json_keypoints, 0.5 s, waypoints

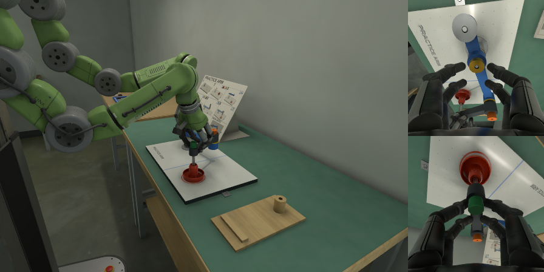R 531 -93 131, 28 25 -93, -66 75 0, 19, tips 18 -17 147, 18 18 147, -18 15 146, -18 -14 146. L 555 113 125, 1 -20 -98, 100 6 0, 38, tips 19 28 147, 18 -27 147, -18 -26 147, -18 26 147. Base. Camera 311 -795 461, 30 88 -38, 95 -31 2
{"right": {"points": [497.6, -122.8, 242.1, 544.1, -107.7, 130.8, 518.4, -78.1, 131.0], "thumb": [18.4, -16.8, 146.6], "index": [18.4, 18.5, 147.0], "middle": [-18.4, 15.2, 146.1], "ring": [-18.4, -13.6, 146.1]}, "left": {"points": [553.8, 137.1, 242.9, 583.9, 114.9, 125.2, 525.6, 111.4, 125.4], "thumb": [18.5, 27.5, 146.6], "index": [18.4, -26.9, 146.7], "middle": [-18.4, -26.0, 146.7], "ring": [-18.4, 26.1, 146.7]}, "base": [0.0, 0.0, 0.000]}

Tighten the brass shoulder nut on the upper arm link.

{"right": {"points": [497.1, -123.4, 242.7, 539.2, -102.3, 131.6, 523.3, -83.9, 131.8], "thumb": [18.4, 11.2, 132.6], "index": [18.4, -21.5, 125.0], "middle": [-18.4, -20.7, 123.0], "ring": [-18.4, 20.5, 124.1]}, "left": {"points": [551.2, 136.1, 238.9, 587.8, 129.4, 121.1, 537.3, 100.5, 121.5], "thumb": [18.7, 27.3, 146.6], "index": [18.4, -26.7, 146.7], "middle": [-18.4, -26.7, 146.9], "ring": [-18.4, 26.9, 147.0]}, "base": [0.2, 0.0, 0.000]}
